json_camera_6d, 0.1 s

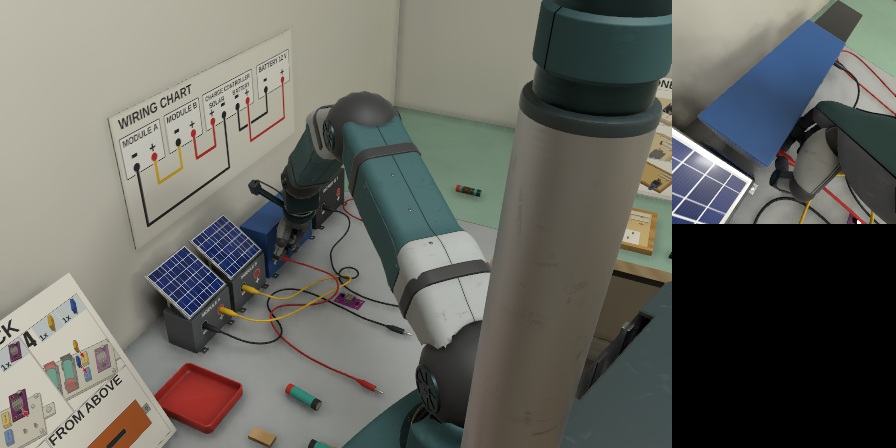R -119 74 1305, -40 87 28, 34 -14 93, 3, tips 15 32 107, 18 56 110, 6 45 62. Base. Camera 811, 0 -84 -54
{"arm": {"position": [-0.119, 0.074, 1.305], "rotation": [-0.849, -0.470, 0.244, 0.343, -0.137, 0.929], "gripper": 0.003, "thumb": [0.015, 0.032, 0.107], "index": [0.018, 0.056, 0.110], "middle": [0.006, 0.045, 0.062]}, "base": [0.000, 0.000, 0.000]}

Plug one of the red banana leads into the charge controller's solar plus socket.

{"arm": {"position": [-0.104, 0.052, 1.291], "rotation": [-0.862, -0.448, 0.236, 0.329, -0.140, 0.934], "gripper": 0.020, "thumb": [0.016, 0.023, 0.106], "index": [0.017, 0.070, 0.108], "middle": [0.006, 0.044, 0.068]}, "base": [0.000, 0.000, 0.000]}
